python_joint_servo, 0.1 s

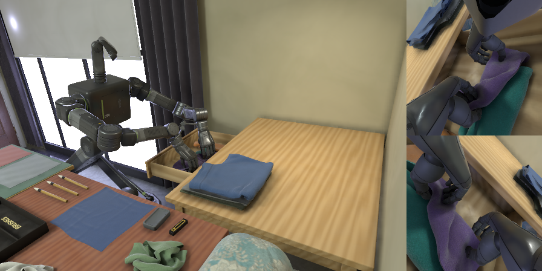R joints 86 10 -97 82 -131 69 -106, 550 47 692, -14 -2 -99, 98 14 -15, 33, tips 15 23 123, 21 70 125, 4 72 125, -13 70 121, -27 72 110. L joints 57 35 -45 90 57 -78 -5, 559 182 705, -15 13 -98, -73 66 20, 26, tips 15 -29 123, 21 -70 125, 4 -71 125, -13 -70 121, -27 -72 109. Torso joints 172. Base. Camera 1313 -963 1413, -50 77 -40, 85 52 -7
right.servo_j([1.506, 0.175, -1.685, 1.438, -2.280, 1.208, -1.849])
right.gripper.move(0.033)
right.move_thumb(0.015, 0.023, 0.123)
right.move_index(0.021, 0.070, 0.125)
right.move_middle(0.004, 0.072, 0.125)
right.move_ring(-0.013, 0.070, 0.121)
right.move_little(-0.027, 0.072, 0.110)
left.servo_j([0.989, 0.608, -0.790, 1.564, 0.990, -1.353, -0.096])
left.gripper.move(0.026)
left.move_thumb(0.015, -0.029, 0.123)
left.move_index(0.021, -0.070, 0.125)
left.move_middle(0.004, -0.071, 0.125)
left.move_ring(-0.013, -0.070, 0.121)
left.move_little(-0.027, -0.072, 0.109)
torso.move(0.172)
base.move(0.000, 0.000, 0.000)

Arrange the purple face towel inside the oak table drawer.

right.servo_j([1.502, 0.174, -1.685, 1.428, -2.264, 1.209, -1.862])
right.gripper.move(0.028)
right.move_thumb(0.015, 0.022, 0.124)
right.move_index(0.021, 0.067, 0.125)
right.move_middle(0.004, 0.068, 0.124)
right.move_ring(-0.013, 0.068, 0.121)
right.move_little(-0.027, 0.070, 0.110)
left.servo_j([1.000, 0.604, -0.798, 1.556, 0.991, -1.375, -0.094])
left.gripper.move(0.000)
left.move_thumb(0.019, -0.066, 0.107)
left.move_index(0.020, -0.048, 0.118)
left.move_middle(0.004, -0.060, 0.122)
left.move_ring(-0.013, -0.066, 0.121)
left.move_little(-0.027, -0.069, 0.109)
